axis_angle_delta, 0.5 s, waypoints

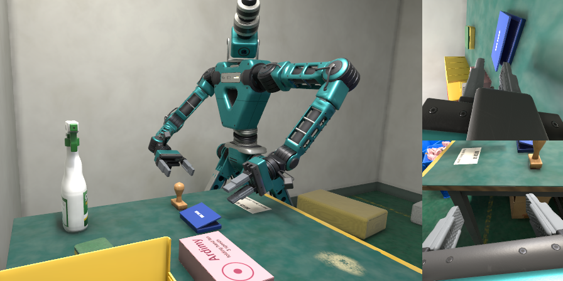R 385 132 45, -11 94 -33, 98 16 11, 94. L 387 492 75, 91 0 -41, -41 0 -91, 26. Camera 841 1187 362, -48 -86 -17, -88 48 4

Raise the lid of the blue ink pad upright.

right position: -0.1 0.0 -0.1
left position: 4.6 -1.2 -3.2; rotation: -0.39 0.84 0.39 0.4
